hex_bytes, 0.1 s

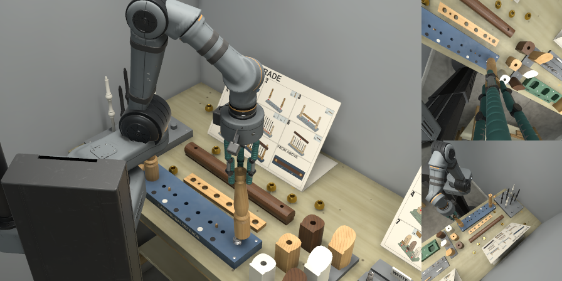R 63 946 1042, 0 100 1, 88 0 47, 34. Base. Camera 2083, -1 63 78, 100 1 0

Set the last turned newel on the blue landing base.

7EE7E983A83381A7FFC61800800800
